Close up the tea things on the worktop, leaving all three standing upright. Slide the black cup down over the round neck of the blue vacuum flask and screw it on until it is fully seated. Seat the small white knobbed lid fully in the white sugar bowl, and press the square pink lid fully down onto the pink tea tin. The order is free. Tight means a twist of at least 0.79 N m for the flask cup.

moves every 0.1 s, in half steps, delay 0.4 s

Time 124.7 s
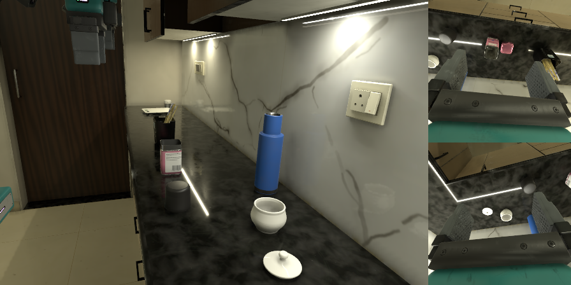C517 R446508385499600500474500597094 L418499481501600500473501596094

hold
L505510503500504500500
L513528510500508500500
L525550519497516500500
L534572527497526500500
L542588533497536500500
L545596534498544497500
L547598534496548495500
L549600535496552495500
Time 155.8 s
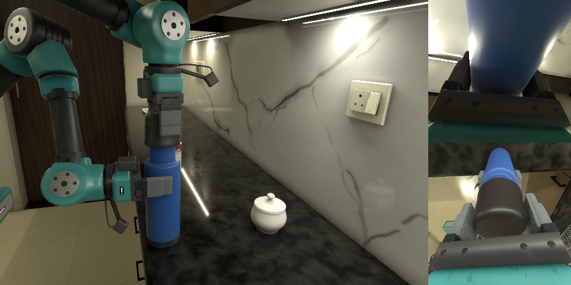C517 R478542392500600499544500410073 L480565393596500528472500596072

R500510500500518500500
R500508500502534499500
R500506500502554499500
R500506500500566500500
R502506499500570500500
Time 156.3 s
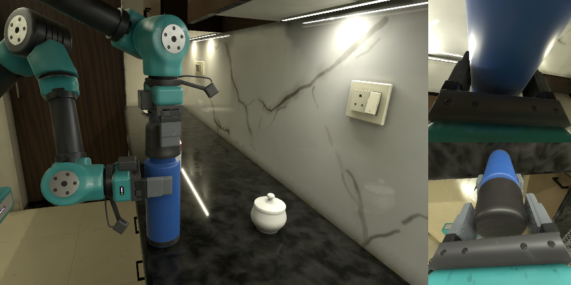C517 R477547392500600499540500408073 L480565393596500528472500596072

R500506500500570500500
R500506500500570500500
R500506500501570502500
R500506500503570500500
R498506501503570500500 L498498501
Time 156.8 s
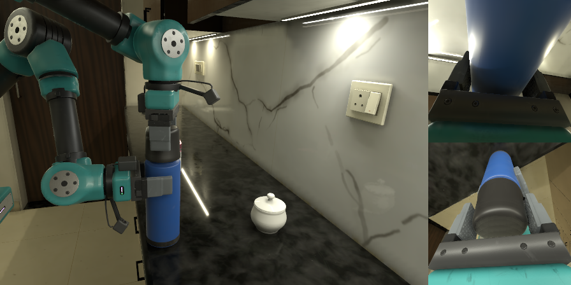C517 R478548391500600500486500401073 L480565393596500528472500596072

R498506501503572500500
R500506500503570500500
R500506500503572500500
R500506500503570500500
R498504501504572499500
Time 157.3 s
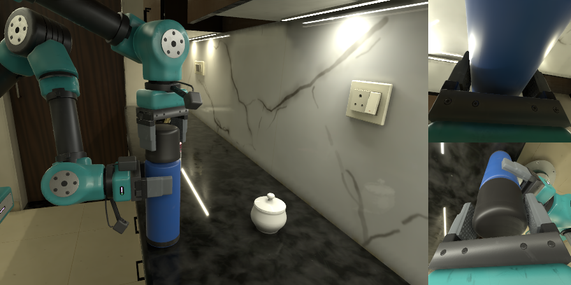C517 R477548391500600499428499430073 L480565393596500528472500596072

R500506503503572498500
R501506502503570498500
R501506502503570498500
R501506502503572498500
R501504502503570498500
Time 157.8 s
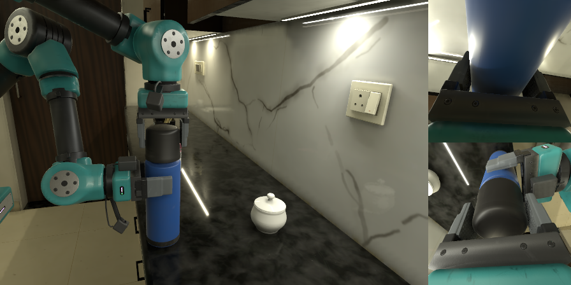C517 R477548391499600499400499491073 L480565393596500528472500596072

R501504502503570498500
R501506502502570499500
R501506502502572499500
R501506502502570499500
R501504502500570497500
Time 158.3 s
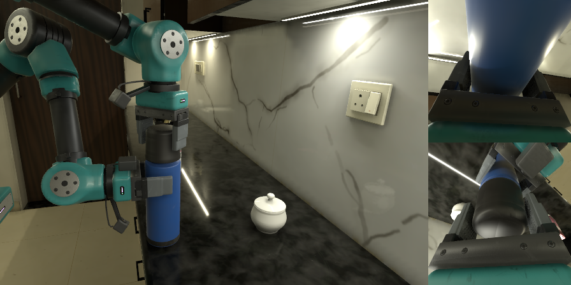C517 R477548391499600500416499554073 L480565393596500528472500596072

R501506502500570497500
R501506502502570499500
R501504502502572499500
R501506502500570497500
R501506502502572496500
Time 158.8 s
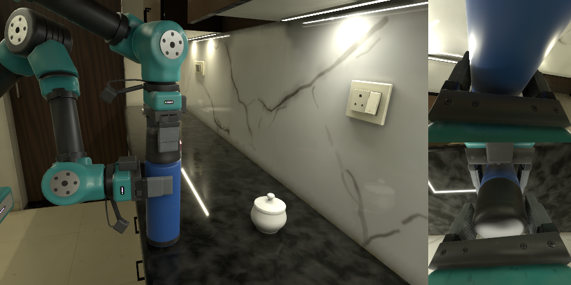C517 R476549391499600500467500595073 L480565393596500528472500596072

R503504500503572498500
R503504500502572499500
R503506500502570499500
R501506502502570496500
R503504500502570496500
